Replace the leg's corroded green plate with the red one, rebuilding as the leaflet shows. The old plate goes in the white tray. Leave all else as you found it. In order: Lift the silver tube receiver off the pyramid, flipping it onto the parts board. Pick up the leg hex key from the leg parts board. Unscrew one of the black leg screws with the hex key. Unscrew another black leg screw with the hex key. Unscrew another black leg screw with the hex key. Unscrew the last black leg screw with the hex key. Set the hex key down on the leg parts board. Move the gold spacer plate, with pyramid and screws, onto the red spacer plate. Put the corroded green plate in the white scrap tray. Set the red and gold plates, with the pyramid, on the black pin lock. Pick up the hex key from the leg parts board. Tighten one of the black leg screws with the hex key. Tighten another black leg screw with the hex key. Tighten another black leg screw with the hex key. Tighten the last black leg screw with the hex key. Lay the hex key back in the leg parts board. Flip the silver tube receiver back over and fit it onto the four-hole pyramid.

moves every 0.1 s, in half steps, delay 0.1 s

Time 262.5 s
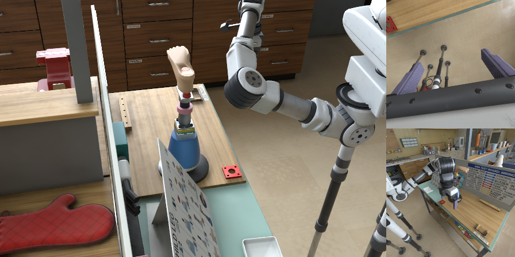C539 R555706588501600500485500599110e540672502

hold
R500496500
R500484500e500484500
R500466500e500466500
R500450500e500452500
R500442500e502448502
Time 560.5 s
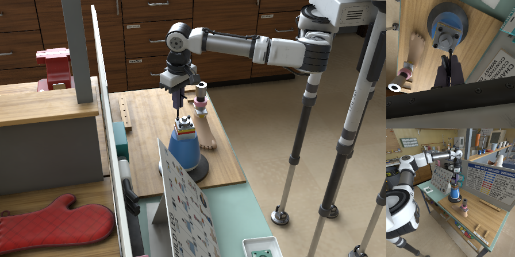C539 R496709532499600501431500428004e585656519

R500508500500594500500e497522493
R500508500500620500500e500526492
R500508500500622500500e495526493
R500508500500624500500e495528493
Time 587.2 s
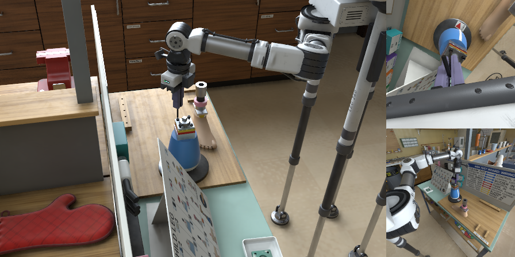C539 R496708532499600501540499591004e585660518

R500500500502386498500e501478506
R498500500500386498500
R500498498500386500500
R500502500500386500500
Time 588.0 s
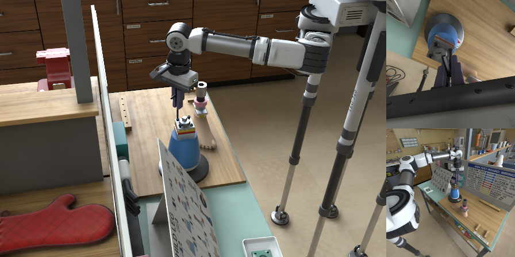C539 R496709532500600502415499553004e585657519

R500510502
R500508500
R500506500500500500500
hold
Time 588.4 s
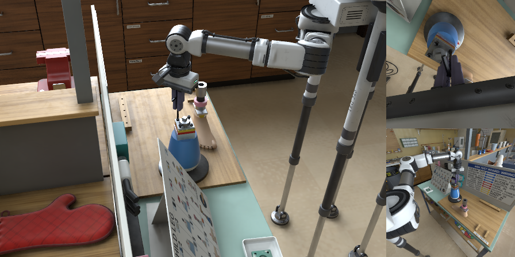C539 R496711532499600502413499549004e585657518

hold
R500502500500524500500
R500504500500548500500
R500504500500562500500
R500504500500564500500
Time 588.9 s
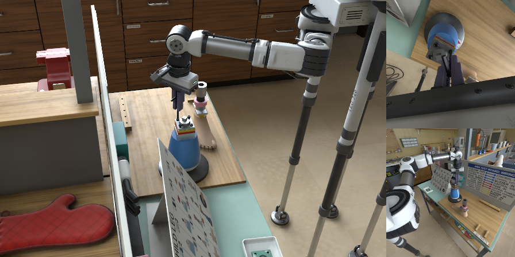C539 R496710532499600502428498570004e585660518

R500504500500564500500e497512497
R500504500500566500500
R500504500498564500500
R500504500498564500500
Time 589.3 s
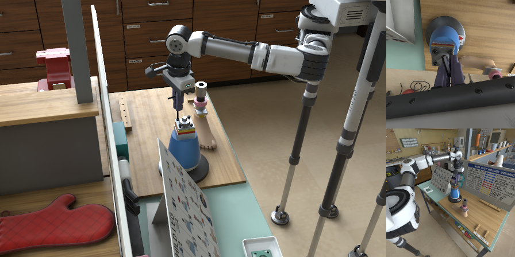C539 R496710532499600501464498593004e585662517

R500504500500564500500e498510498
R500504500500566500500
R500504500500564500500
R500504500500564500500
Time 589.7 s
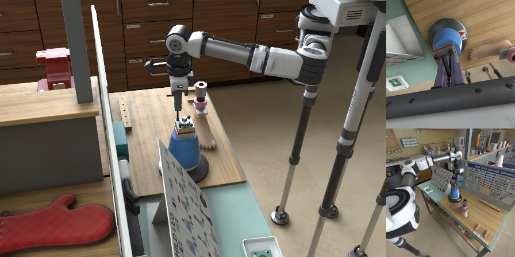C539 R496711532499600501502499600004e584664516

R500504500500564500500e500510498
R500504500500564500500
R500504500500550500500
R500504500500534500500
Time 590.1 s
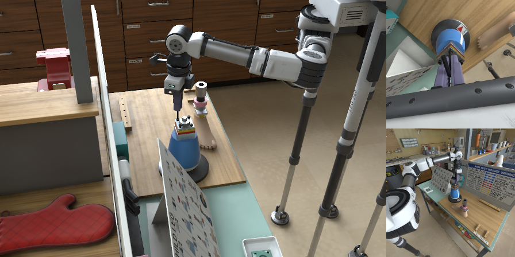C539 R496710532499600502545499589005e584667516

R500500500500492500500
hold
hold
hold
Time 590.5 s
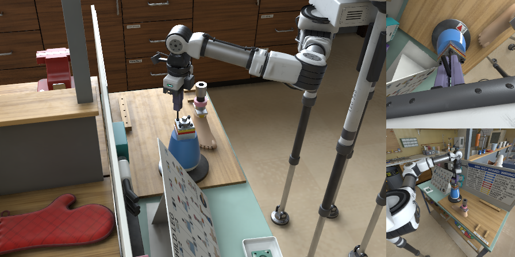C539 R496710532499600501541499591005e584667516

hold
R500492500
R500484500500492500500
R498482500500452500500e499478506
R500486498500410498500e503472507
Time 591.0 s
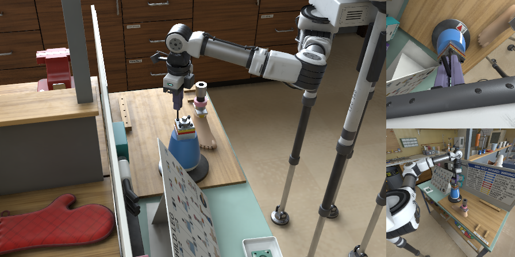C539 R495708532499600501531499595005e584665517

R501494496500384498500e503472507
R502498492502378498500
R503500486502378500500e507478504
R504500480500378500500e511474505
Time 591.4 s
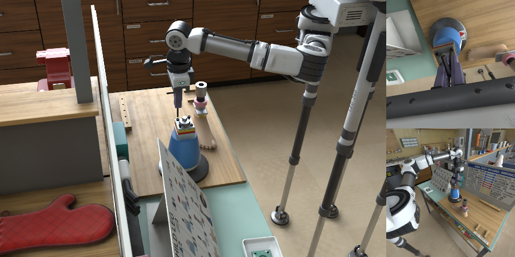C539 R496707531500600502461498592005e585660517

R505498477500378500500e511472505
R506500475502378498500e511476505
R506500475502378498500e511478505
R507500477500376498500e506498499
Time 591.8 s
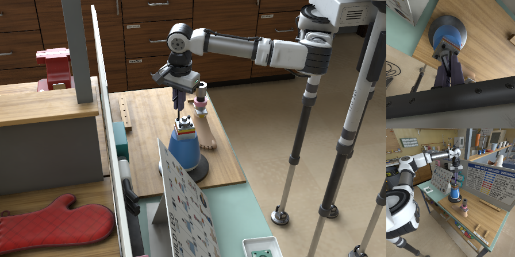C539 R497708526500600502405499532005e587655518

R506500483500376500500e507502497
R503500488500378500500
R501502494500378500500
R500504500500386498500e500478508
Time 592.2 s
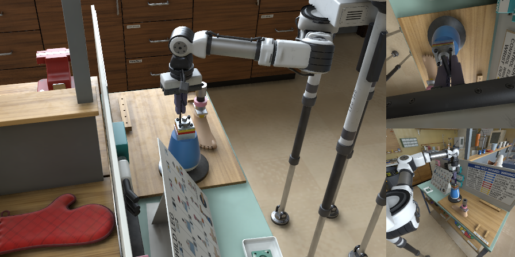C539 R497708523499600501419500441005e588654519

R500504500500424498500
R500500500500468500500
hold
hold
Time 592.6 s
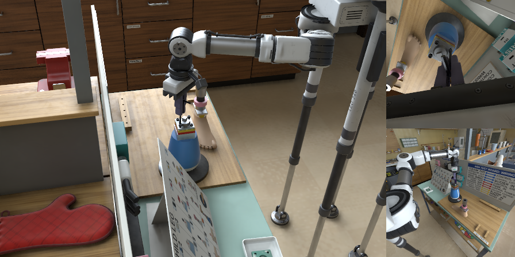C539 R498708523500600501443501418005e588652519

hold
R500506502
R500512502
R500512500
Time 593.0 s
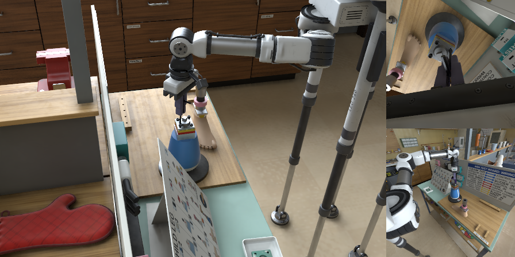C539 R497709523499600501443500418005e588652519

hold
hold
R500508500500546498500
R500508500500594500500e497520493
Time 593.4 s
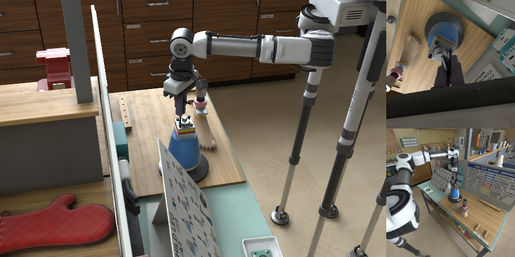C539 R497709523499600501429500430005e588653519

R500508500500622500500e498526491
R500508500500624500500e498528491
R500508500500624500500e496530491
R500508500500624500500e496528491
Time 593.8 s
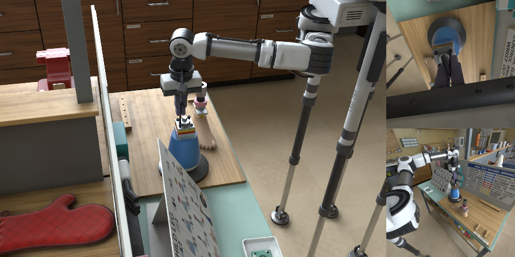C539 R497709523499600501400499507005e588658517

R500508500500624500500e498528491
R500508502500624500500e495528493
R500508502500624500500e495526495
R500508500500626500500e495524495
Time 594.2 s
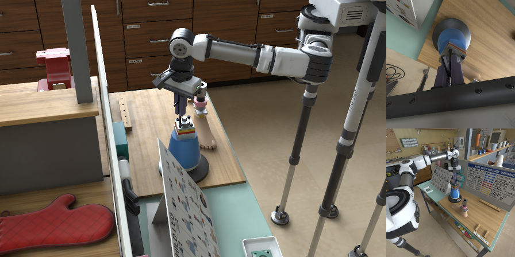C539 R497709523499600501439498579005e587663516

R500508500500626500500e495524495
R500508500500624500500e497524495
R500508502500624500500e499522496
R500508502500624500500e495520497
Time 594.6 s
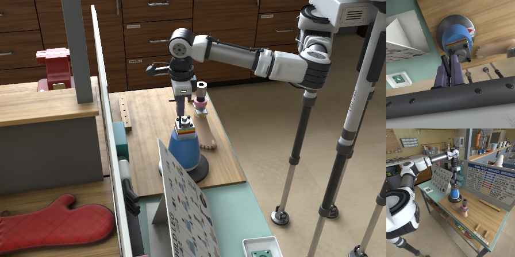C539 R497709523499600501519499598005e586666515

R500508502500624500500e501520496
R500508500500624500500e497520497
R500508500500626500500e497520497
R500508500500626500500e498518498
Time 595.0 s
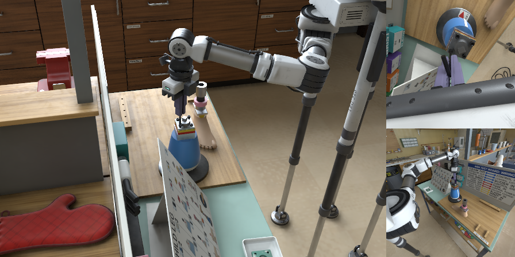C539 R497709523500600501586500551004e586670515

R500508502500624502500e501520496
R500508500500624500500e506496499
R500508500500624500500e504488501
R500508500500624500500e502496500
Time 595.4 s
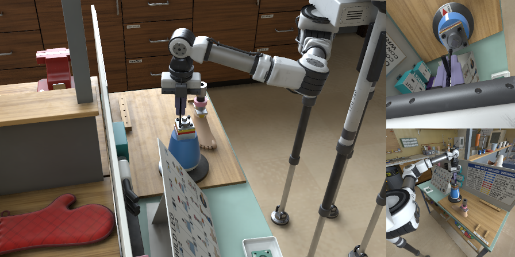C539 R497709523499600501595501469004e586669515

R500508500500626500500e500512498
R500508500500626500500e497520497
R500508500500624500500e497518497
R500508500500616500500e500512498
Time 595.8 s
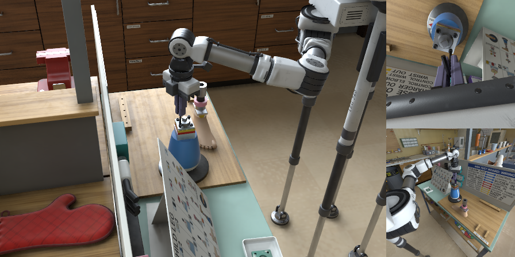C539 R498709523499600501540501408004e585671515

R500500502500578500500e498504500
R500492502500528500500
R500490502502462498500
R500492500502412498500e507464506
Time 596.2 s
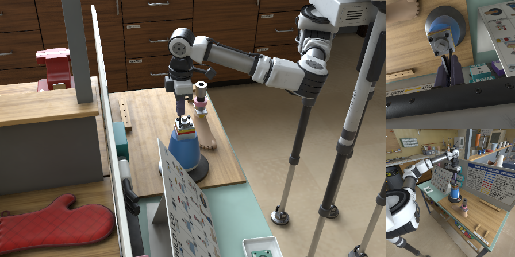C539 R497708524500600502535502407004e585671515

R500496500500386498500e513454507
R500498498500380500500e511458506
R500500500500380500500
R500502498500380500500e505480503
